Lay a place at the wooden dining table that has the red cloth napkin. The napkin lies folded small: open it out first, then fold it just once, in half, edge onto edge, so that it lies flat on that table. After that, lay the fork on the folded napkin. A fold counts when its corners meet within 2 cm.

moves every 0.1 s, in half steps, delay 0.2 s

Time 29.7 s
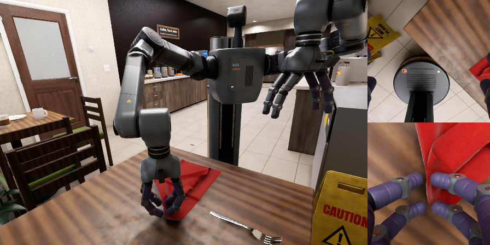C518 R481599361500600500599500517019t522479675i522517674m478517674r478482674e464479451 L586534387500600500401500483152t522588676i522412676m478412676r478588676e667483454

hold
Rm500499500
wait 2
R505478504
R509454513
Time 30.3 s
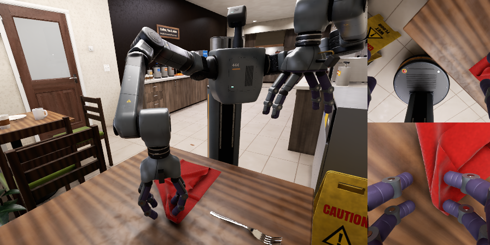C518 R481600361500600500599500517040t522470676i522530676m478530676r478470676e464479451 L586534387500600500401500483152t522588676i522412676m478412676r478588676e666483454

R517444524
R526450537500498500500e481472535
R539466552498486499500
R549482564496474498500
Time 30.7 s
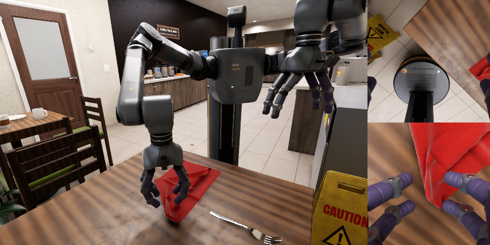C518 R484590365500600499599500517040t522470676i522530676m478529676r478470676e462474455 L586534387500600500401500483152t522588676i522412676m478412676r478588676e666483454

R557492575495472497500
R562496582495472496500
R563498584495470496500
R562498582496470498500
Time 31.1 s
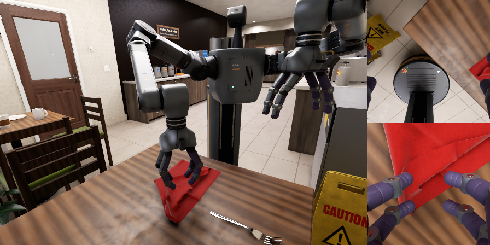C518 R496587379502600495594500534040t522470676i522530676m478529676r478470676e456470465 L586534387500600500401500483152t522588676i522412676m478412676r478588676e666483454

R562498582496470498500
R560498578497472496500
R551502565495474496500
R538508550497478496500
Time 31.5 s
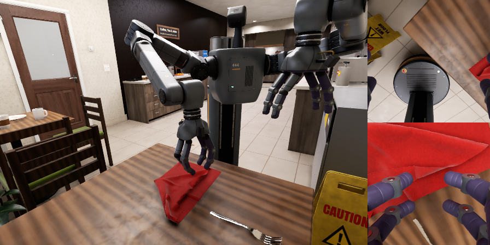C518 R510586397505600492584500555040t522470676i522530676m478529676r478470676e451467474 L586534387500600500401500483152t522588676i522412676m478412676r478588676e666483454

R527522536
R518534522e503508486
R508540511500500500500e506512478
R503538504e505512480
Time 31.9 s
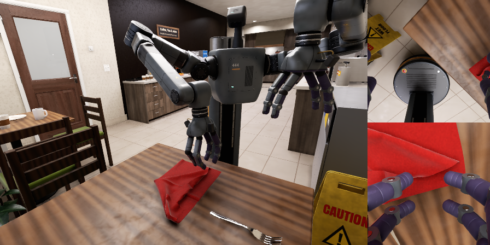C518 R517590407508599491576500565040t522470676i522530676m478529676r478470676e449467478 L586534387500600500401500483152t522588676i522412676m478412676r478588676e666483454

R499524502
hold
hold
hold
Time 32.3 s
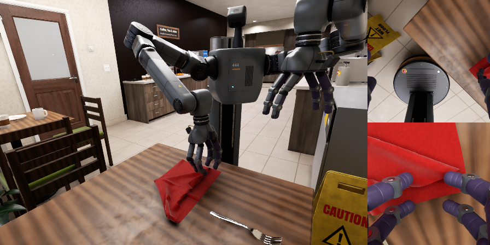C518 R518596408508599490576500565040t522470676i522530676m478529676r478470676e450469474 L586534387500600500401500483152t522588676i522412676m478412676r478588676e666483454

R501508498
R500516496
R499518497
R500516500
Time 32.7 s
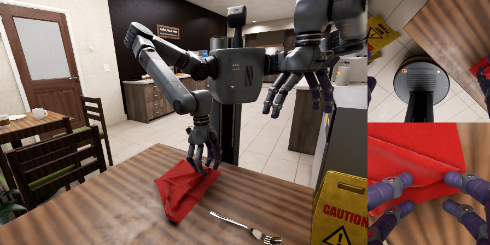C518 R518597408508599490576500565040t522470676i522530676m478529676r478470676e450470474 L586534387500600500401500483152t522588676i522412676m478412676r478588676e666483454

hold
hold
R500500500
hold
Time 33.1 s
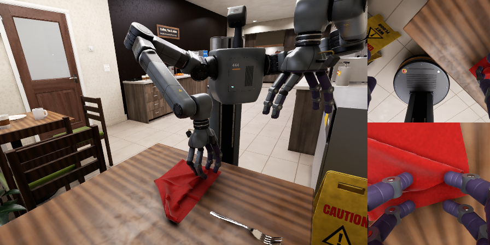C518 R518600407508599490576500565040t522470676i522530676m478529676r478470676e451470472 L586534387500600500401500483152t522588676i522412676m478412676r478588676e666483454

hold
R500502500
hold
R500504500
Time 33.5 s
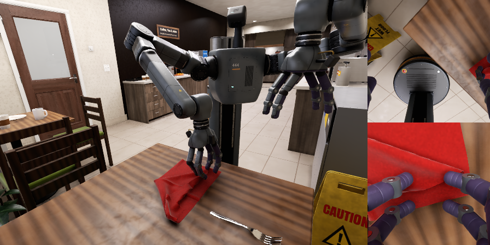C518 R518600407508599490576500565040t522470676i522530676m478529676r478470676e451470471 L586534387500600500401500483152t522588676i522412676m478412676r478588676e666483454

R500506500
R502506501
R502504501
R500504500
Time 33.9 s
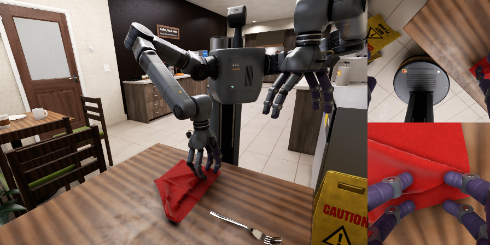C518 R518601407508599490576500565040t522470676i522530676m478529676r478470676e451471471 L586534387500600500401500483152t522588676i522412676m478412676r478588676e666483454

R500504500
R500504500
R500504500
R500506500
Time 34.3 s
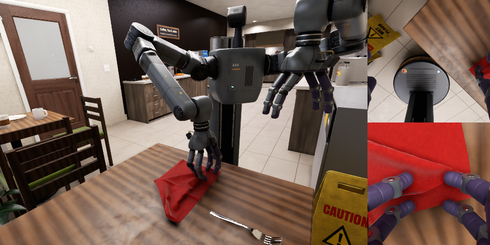C518 R518602407508599490576500565040t522470676i522530676m478529676r478470676e452471470 L586534387500600500401500483152t522588676i522412676m478412676r478588676e666483454

R500500500
Ri500500501
hold
hold
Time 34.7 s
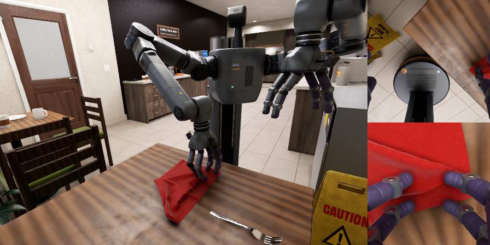C518 R518602407508599490576500565040t522470676i522530676m478529676r478470676e452471470 L586534387500600500401500483152t522588676i522412676m478412676r478588676e666483454

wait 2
Rt500502500i500497500m500498500r500503500
Rt500505500i500495500m500495500r500506500
R500500500i500495500
Rt500505500i500495500m500495500r500506500
Rt500503499i500495499m500496499r500505499
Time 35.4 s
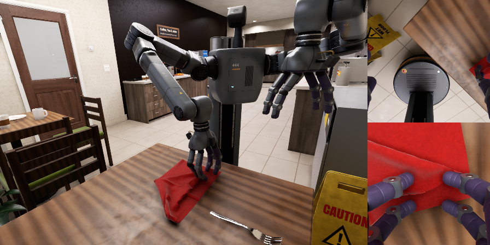C518 R518602407508599491576500565036t522473676i522527676m478527676r478473676e452471470 L586534387500600500401500483152t522588676i522412676m478412676r478588676e666483454

Rt500514495i500479492m500479493r500521492
Rt500524490i500465484m500466484r500534483
Rt500522491i500470485m500470485r500530485
R500498500t500510496i500486494m500485494r500515494
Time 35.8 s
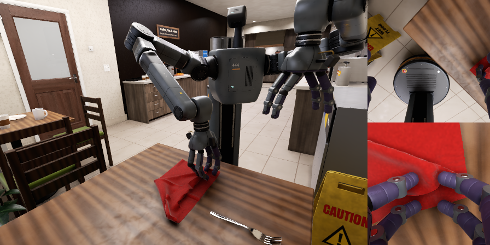C518 R518602407508599490576500565018t522481674i522518674m478518674r478483674e452471470 L586534387500600500401500483152t522588676i522412676m478412676r478588676e666483454

Rt500505500i500493499m500493499r500507499
Rt500501501i500498501m500498501r500502501
R500500500t500501501i500500501m500499501r500500501
Rt500510496i500487495m500486494r500513494
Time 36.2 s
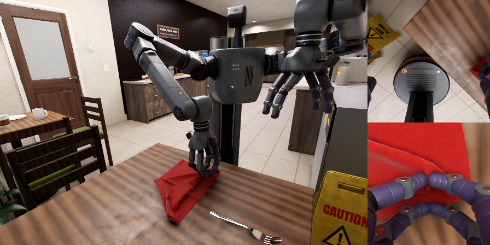C518 R518602407508599490576500565000t522489673i522507671m478508672r478493671e451471470 L586534387500600500401500483152t522588676i522412676m478412676r478588676e666483454

Rt500520490i500474486m500473485r500527485
Rt500524488i500469482m500469481r500532481
Rt500524487i500469481m500469481
Ri500468481
Rt500524487m500468481r500531481
hold
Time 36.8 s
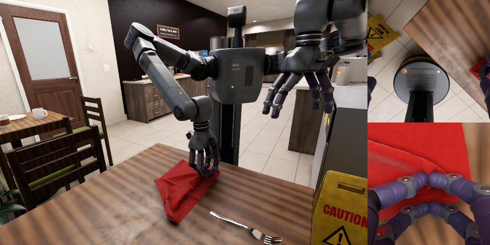C518 R518602407508599490576500565000t522490673i522507672m478507672r478495672e451471470 L586534387500600500401500483152t522588676i522412676m478412676r478588676e666483454

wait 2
R500490500i500467480
R500482500
R499474497
R496470494
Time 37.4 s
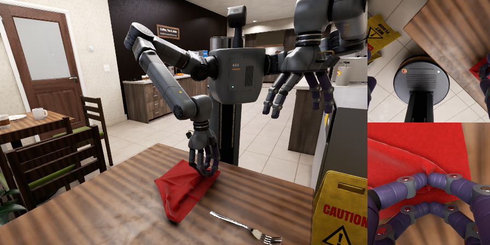C518 R518601407508599490576500565000t522490673i522507672m478507672r478494672e451471471 L586534387500600500401500483152t522588676i522412676m478412676r478588676e666483454

R495466493
R494466490
R496478494
hold
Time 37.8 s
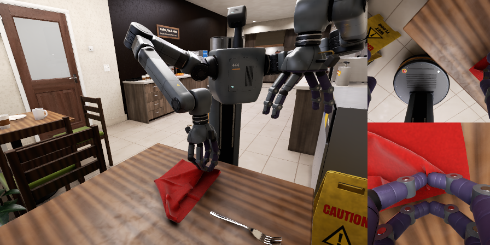C518 R517594406508599490576500565000t522490673i522507672m478507672r478494672e450470474 L586534387500600500401500483152t522588676i522412676m478412676r478588676e666483454

hold
R500500500
hold
hold
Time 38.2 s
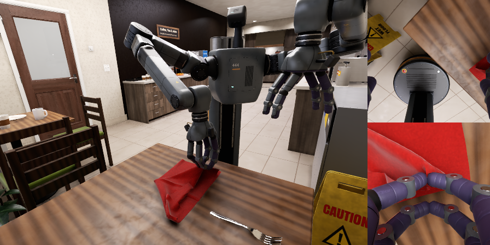C518 R517592405508599490576500565000t522490673i522507672m478507672r478494672e449469476 L586534387500600500401500483152t522588676i522412676m478412676r478588676e666483454

hold
R491494513500490500500
R480488528500480500500
R473484542500472500500e484488550
R467482549502468501500e497462552
R465480549502466501500e495466560
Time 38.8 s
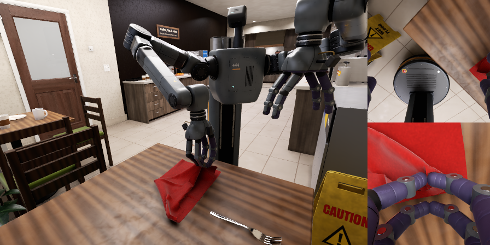C518 R515591408509599491571500570000t522490673i522507672m478507672r478494672e446471480 L586535386500600500401500483152t522588676i522412676m478412676r478588676e666483454

R465482549500464500500e490478566
R461484548500464500500
R460484545502464501500
R457484541501464503500
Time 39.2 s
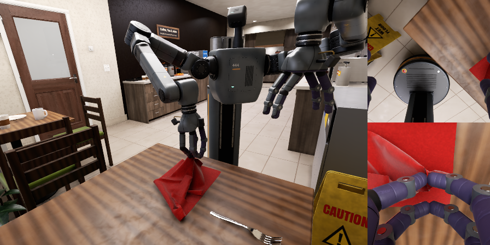C518 R507587419511599493551500586000t522490673i522507672m478507672r478494672e445464494 L586534387500600500401500483152t522588676i522412676m478412676r478588676e667483454

R456484539501464503500
R456486534502464501500
R454488531502462501500
R451488527502462501500
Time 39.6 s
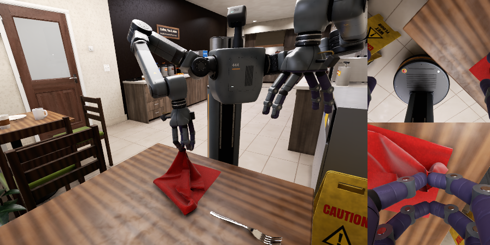C518 R498583428512599496526501597000t522490673i522507672m478507672r478494672e445460508 L586534387500600500401500483152t522588676i522412676m478412676r478588676e666483454

R450488525500464500500
R450488520500464500500
R447490517502464501500
R447492512502464501500m500468480
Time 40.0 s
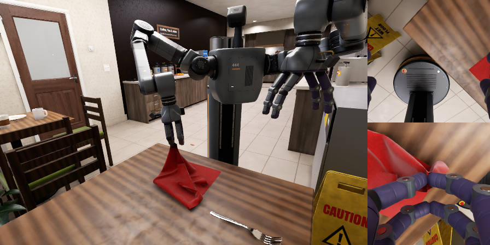C518 R488581435513599500498500600000t522490674i522507672m478507672r478494672e446459518 L586534387500600500401500483152t522588676i522412676m478412676r478588676e666483454

R447492508500464500500
R448492506500464500500
R447494503501464503500
R449494499501464503500
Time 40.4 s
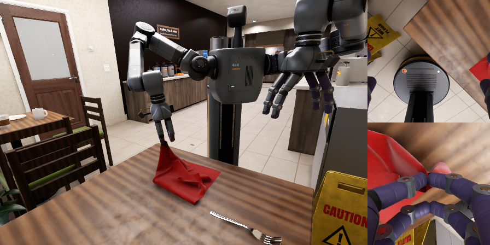C518 R476579438512599503471501596000t522490674i522507672m478507672r478494672e446460525 L586534387500600500401500483152t522588676i522412676m478412676r478588676e667483454

R450492493500464500500
R450494489500464500500
R453494488500464500500
R454494484500464500500
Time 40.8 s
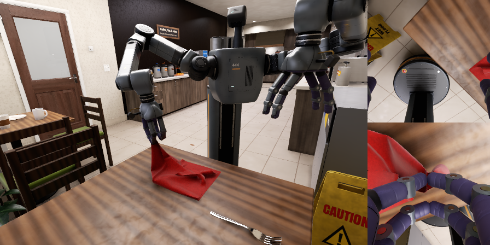C518 R465577438511599507446500584000t521490674i522507672m478507672r478494672e445462526 L586534387500600500401500483152t522588676i522412676m478412676r478588676e667483454

R454494480499464502500e495508484
R456494476499464502500e494508477
R459496475501464503500
R460496473500464500500
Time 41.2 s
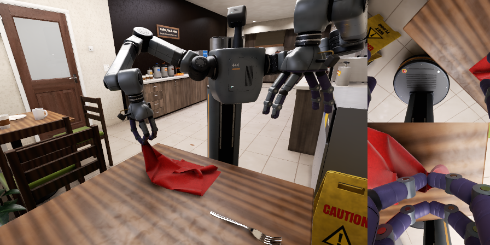C518 R454576434509599509425501566000t521490674i522507672m478507672r478494672e443465524 L586534387500600500401500483152t522588676i522412676m478412676r478588676e667483454

R461498470500464500500
R462500468499464502500
R462502468499464502500
R463506466499464502500
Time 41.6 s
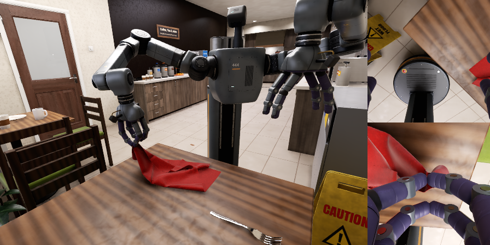C518 R445575428506599511410501543000t521490674i522507672m478507672r478494672e440469519 L586534387500600500401500483152t522588676i522412676m478412676r478588676e667483454

R464510464499464502500
R463514462500464500500
R464516460500464500500
R464520456499464502500
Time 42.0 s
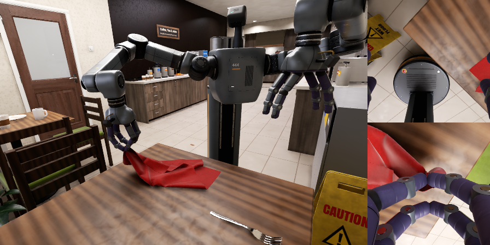C518 R436577421502599512401500516000t521490674i522507672m478507672r478494672e437475513 L586534387500600500401500483152t522588676i522412676m478412676r478588676e667483454

R467526453499464502500
R468534451499464502500
R469540449499466502500
R473540451499468502500
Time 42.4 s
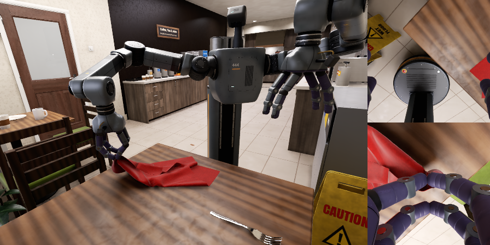C518 R428581411499599513401501488000t521490674i522507672m478507672r478494672e435485504 L586534387500600500401500483152t522588676i522412676m478412676r478588676e667483454

R480538455499470502500
R488538456499474502500
R495536460499476502500
R497534461497478501500
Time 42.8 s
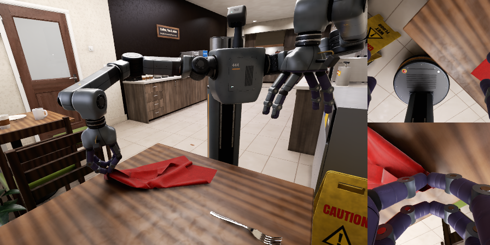C518 R422590401496599512407501464000t521490674i522507672m478507672r478494672e434499495 L586534387500600500401500483152t522588676i522412676m478412676r478588676e667483454

R497532461497478501500
R497530465499480502500
R499526470499484502500
R500514482499490502500
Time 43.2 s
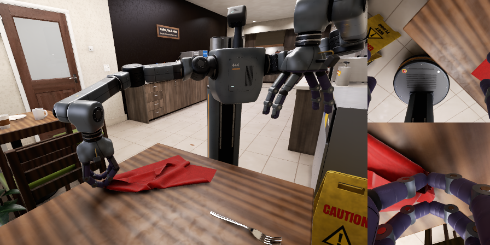C518 R421598392494599511414501448000t521490674i522507672m478507672r478494672e436512488 L586534387500600500401500483152t522588676i522412676m478412676r478588676e667483454

hold
hold
hold
hold
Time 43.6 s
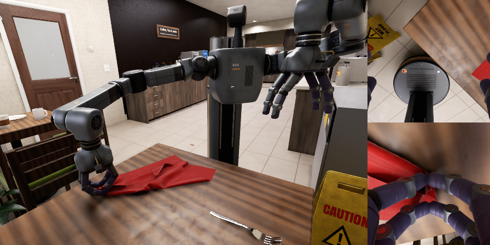C518 R420601388493599510419500442000t521490674i522507672m478507672r478494672e437517485 L586534387500600500401500483152t522588676i522412676m478412676r478588676e667483454

Rt501517491i500477487m500477487r500523487
Rt501501498i500497498m500497498r500502498
Rt501488502i500514503m500514503r500485504
Rt501486502i500518504m500517503r500482504
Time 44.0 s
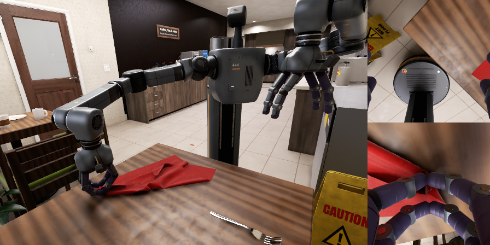C518 R420601388493599510419500442000t521490674i522507672m478507672r478494672e437517485 L586534387500600500401500483152t522588676i522412676m478412676r478588676e667483454

Rt500487502i500518504
Rt500495501i500508502
Rt500500501
Rt500501500
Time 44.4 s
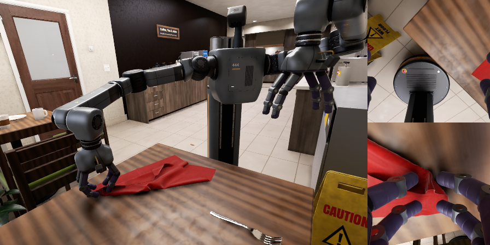C518 R420601388493599510419500442027t522476676i522522676m478522675r478478676e437517485 L586534387500600500401500483152t522588676i522412676m478412676r478588676e667483454

Ri500499500
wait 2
R500476500 L488508507500498500500t500492500i500508500m500508500r500492500
R502454501 L473520514t500488500i500512500m500512500r500488500
R509442509 L457532524502496501500t500489500i500511500m500511500r500489500
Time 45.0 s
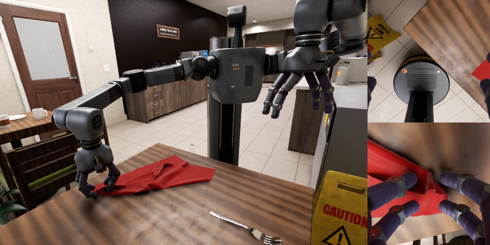C518 R420601388493599510419500442029t522476676i522524676m478524675r478476676e437517485 L586534387500600500401500483152t522588676i522412676m478412676r478588676e667483454

R518442518500504500500 L446542529504494502500t500492500i500511500m500511500r500489500
R530458526500526500500 L438548532504492502500t500495500i500511500m500511500r500489500
R541478534501550498500 L435548533502492501500t500495500i500511500m500511500r500489500
R554490549499568497500 L432550534502492501500t500494500i500511500m500511500r500489500
